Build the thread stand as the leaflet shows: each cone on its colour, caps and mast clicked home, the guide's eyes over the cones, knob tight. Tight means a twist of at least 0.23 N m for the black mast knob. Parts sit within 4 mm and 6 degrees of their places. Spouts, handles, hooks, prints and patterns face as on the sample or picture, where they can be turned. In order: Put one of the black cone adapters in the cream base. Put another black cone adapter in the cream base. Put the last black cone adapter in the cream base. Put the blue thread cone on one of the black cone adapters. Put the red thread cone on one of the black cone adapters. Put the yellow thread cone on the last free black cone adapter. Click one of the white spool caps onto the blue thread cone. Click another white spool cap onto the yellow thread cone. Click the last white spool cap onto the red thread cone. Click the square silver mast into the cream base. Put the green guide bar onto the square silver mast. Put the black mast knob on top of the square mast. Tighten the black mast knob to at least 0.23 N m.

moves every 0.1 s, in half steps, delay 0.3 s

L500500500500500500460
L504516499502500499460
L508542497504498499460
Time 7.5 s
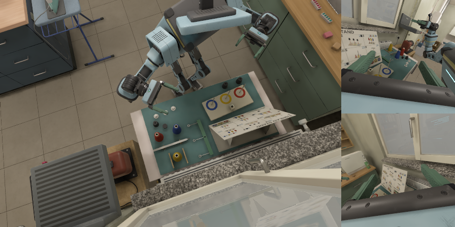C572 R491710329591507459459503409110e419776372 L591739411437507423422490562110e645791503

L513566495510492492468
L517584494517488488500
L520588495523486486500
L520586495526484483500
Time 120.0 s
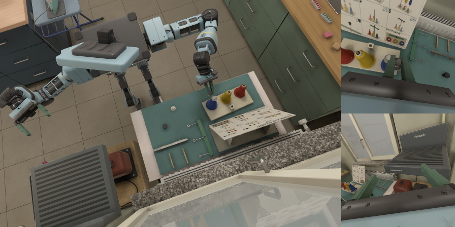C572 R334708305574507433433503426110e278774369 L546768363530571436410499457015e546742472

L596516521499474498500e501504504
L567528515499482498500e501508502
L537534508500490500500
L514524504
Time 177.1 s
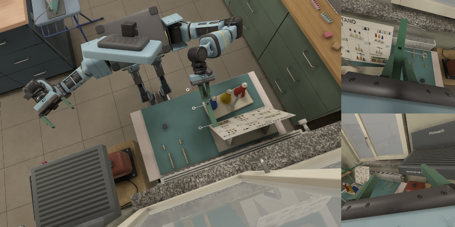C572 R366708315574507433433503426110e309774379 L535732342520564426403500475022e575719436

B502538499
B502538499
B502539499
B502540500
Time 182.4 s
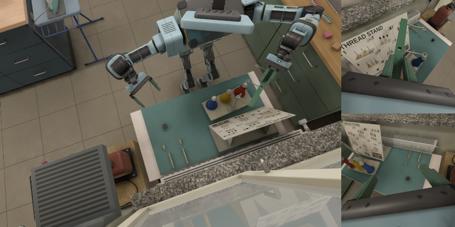C572 R462731343558565450434500424110e408756412 L605735361452563439422501562022e677727449

L464510494500536500500e480514460
L464514494500534500500
L464516494498532501500
L475528494498522501500
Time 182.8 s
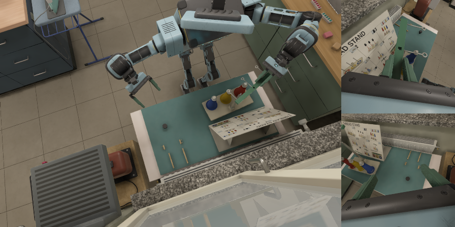C572 R462731343558564450434500424110e408756412 L598736360439564452439501579022e674729444

L484532497500514500500
L493520498
L498506501
hold
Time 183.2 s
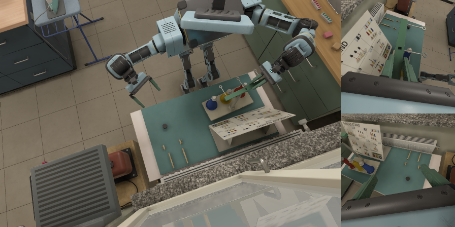C572 R462731343558564450434500425110e408756412 L591741358430563467458502591022e670733436

hold
L500500500
L497504497
L494508496502500499500
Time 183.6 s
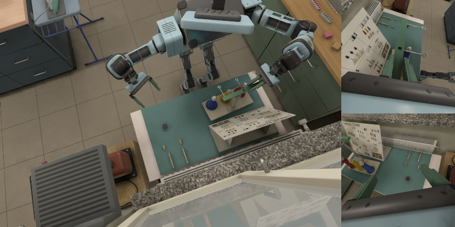C572 R462731343558564450434500424110e408756412 L590743358429564469461501592022e670735435

L494508496
L495508498503500501500
L497510499
L500510500
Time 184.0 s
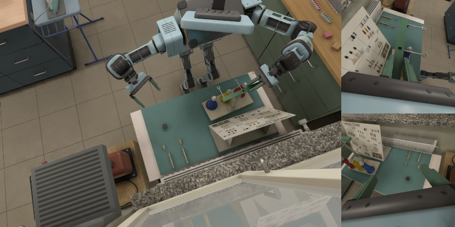C572 R462731343558564450434500424110e408756412 L590745357430564470461501592022e669735434

L500510500
L500512500
L500512500
L501510502
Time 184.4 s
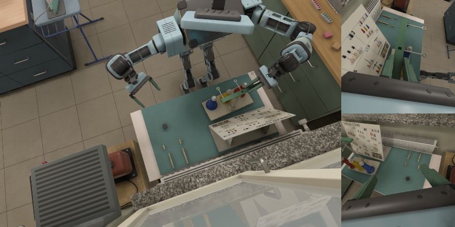C572 R462731343558564450434500424110e408756412 L589747357429564470461500592022e669736434

L501510502
L500510500
L499512498
L500512500
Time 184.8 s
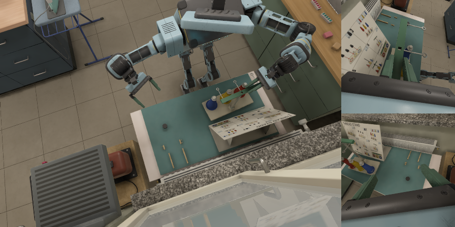C572 R462731343558564450434500424110e408756412 L589749357429564470461500592022e670738434

L500512500
L500510500
L500510500
L500512500
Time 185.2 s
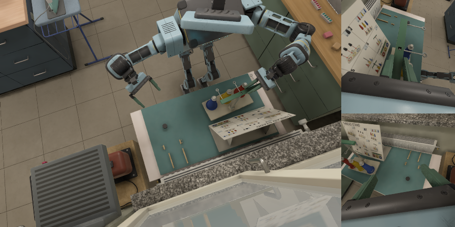C572 R462731343558564450434500424110e408756412 L589752357429564470461500592022e670739435

L500512500
L500510500
L500510500
L500512500
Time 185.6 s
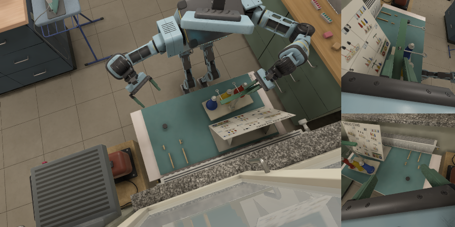C572 R462731343558564450434500424110e408756412 L589754357429564470461500592022e670740435

L500516500
L500522500
L500500500501500497500
hold
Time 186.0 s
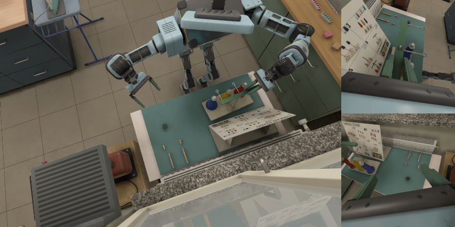C572 R462731343558564450434500424110e408756412 L589755357428562469461500592022e670741435

hold
hold
hold
hold
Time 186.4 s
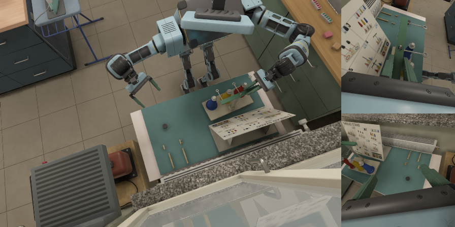C572 R462731343558564450434500424110e408756412 L589755357429563469461500592022e671741435

L500500500501500497516
hold
L500500500500500500500
hold
hold
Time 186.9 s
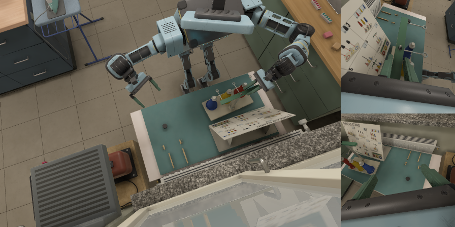C572 R462731343558564450434500424110e408756412 L589755357430564470461500592038e670741435

hold
hold
hold
hold
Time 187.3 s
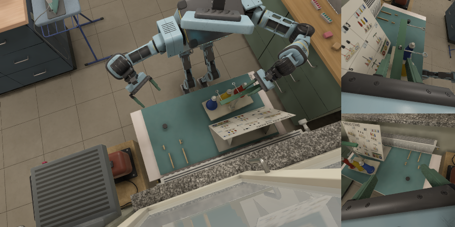C572 R462731343558564450434500424110e408756412 L589755357429564470461500592038e670741435

hold
hold
hold
hold
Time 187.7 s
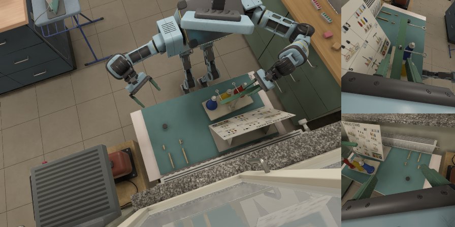C572 R462731343558564450434500424110e408756412 L589755357429564470461500592038e670741435

hold
R502524495500500500460 L509478507
R503552490500500500460 L521454516500498500500
R504576486500500500460 L526436533500494500500
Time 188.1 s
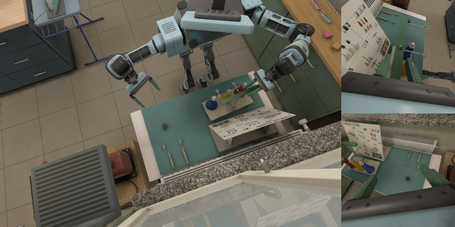C572 R462731343558564450434500424110e408756412 L589755357429564470461500592038e670741435

R505590483500500500467 L528432550500490500500
R507596483 L529434564502490499500
R507598483 L526438567502490499500
R507598483500498500500 L519450561500492500500
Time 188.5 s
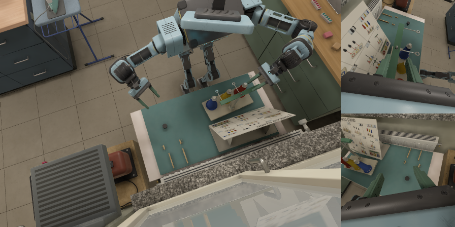C572 R463743340558564450434500425067e409765412 L594745362430564467458500591038e672737438

R506600481 L515462548e517482543
R506598481 L507480527
R506598481
R506598481 L500500500502500499500
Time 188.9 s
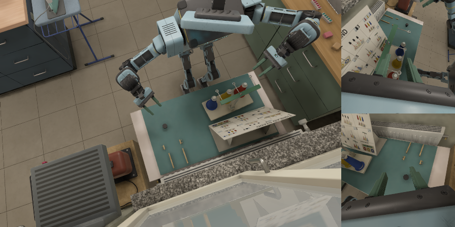C572 R464768336558564450435500424056e414783418 L599732377433564463452500588038e679731452

R508598480
R508592480
R510586481 L500502500
R511570483
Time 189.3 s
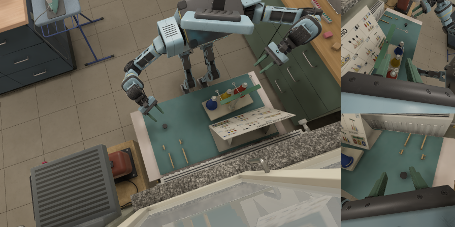C572 R465787333558564451435500424056e417791422 L599731378433564463452500587038e679730453

R512550487
R508526493
hold
hold
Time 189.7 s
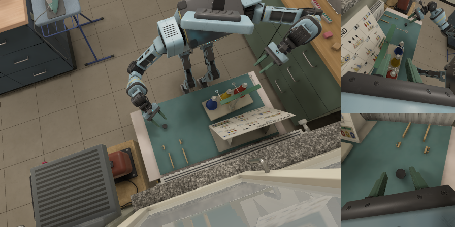C572 R468804329558565451435500424056e421797425 L599731378433564463452500588038e679730452

hold
R500500500500498500500
R501512497500500500494
R505534490e515518501
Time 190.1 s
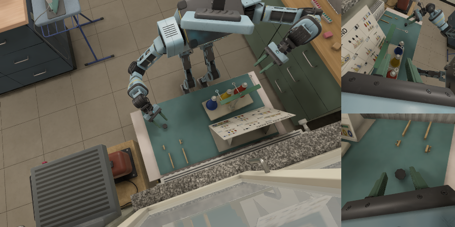C572 R468806328558565450435500424056e422798426 L599731378433564463452500588038e679730452

R510546486
R516544484498502501500
R512532487
hold
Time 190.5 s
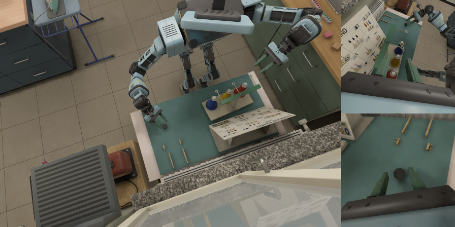C572 R469811327558565451435500424050e423800426 L599731378433564463452500588038e679730452

R500504500
R500500500500500500460
R500500500500500500460
R500500500500500500460
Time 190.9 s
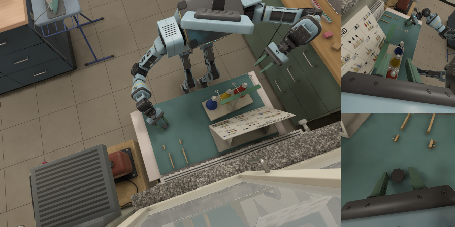C572 R471816325557564449434499425050e426802425 L599731378433564463452500588038e679730452

R500500500500500500467
hold
hold
R501472502
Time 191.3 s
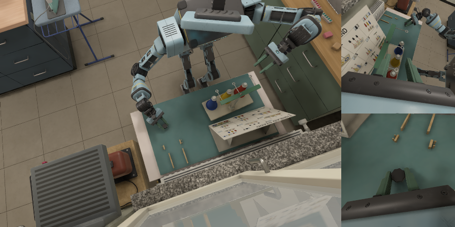C572 R471816325557564449434499425032e426802425 L599731378433564463452500588038e679730452

R506442504500498500500
R519416506500496500500
R531406510500494500500
R540402511500494500500e489466457
R547404513500494500500
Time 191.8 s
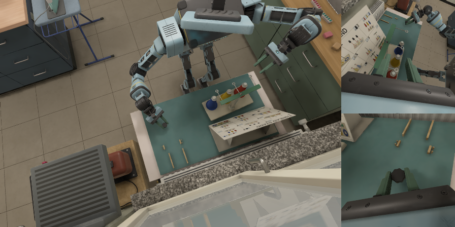C572 R472808326558564450435499424032e424800424 L599731378433564463452500588038e679730452

R551404514501492497500
R552406516501490497500
R552406516500490500500
R552406516500492500500e498440446
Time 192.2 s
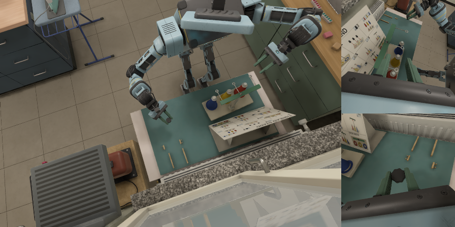C572 R483784328561564453439500421032e421789412 L599731378433564463452500588038e679730452

R552406516500492500500e505440443
R553408513500490500500e504428446
R553412513499490498500e507428449
R550416514499492498500
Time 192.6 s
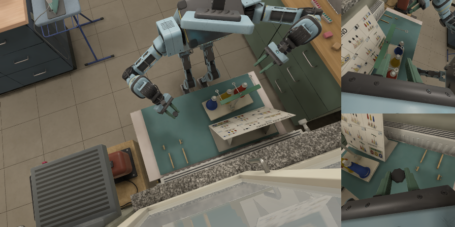C572 R493766331563565457444500417032e419779403 L599731378433564463452500588038e679730452

R559424517499492498500
R574428518499490498500
R586438521500490500500
R593450524498490501500
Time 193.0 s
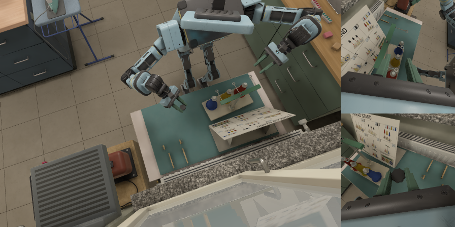C572 R506746335566564462450500413032e425764387 L599731378433564463452500588038e679730452

R600468526497490499500
R605484527499490498500
R605494527499490498500
R607496526499490498500
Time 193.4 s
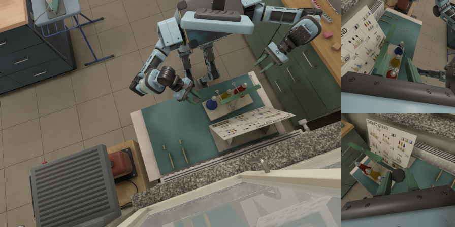C572 R524735339568565466456500410032e438760375 L599731378433564463452500588038e679730452

R607498526500492500500
R605500527500492500500
R605500527499492498500
R605502527499492498500
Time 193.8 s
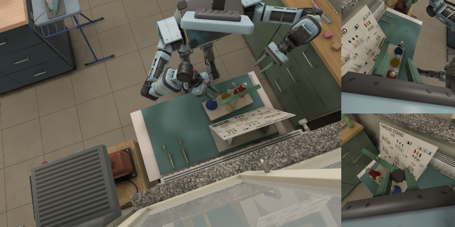C572 R547734345571564471463500407032e456758366 L599731378433564463452500588038e679730452

R602506526500494500500
R598514525500494500500
R575524520
R544534512499498498500
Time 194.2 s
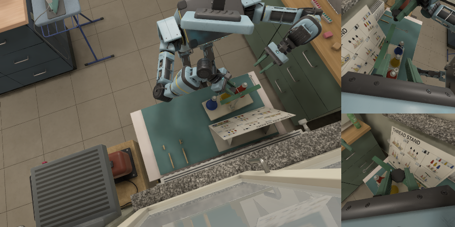C572 R570735351572564476468500405032e474755361 L599731378433564463452500588038e679730452

R518528504
R504514501
hold
hold
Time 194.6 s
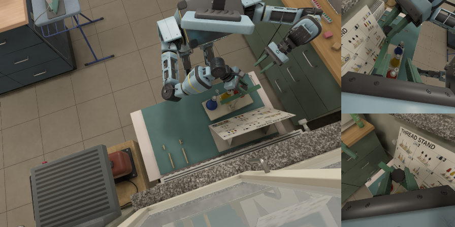C572 R584741354573564477470500405032e487757361 L599731378433564463452500588038e679730452

hold
R496502499
R494506502498500501500
R497510503
R498510501498500501500
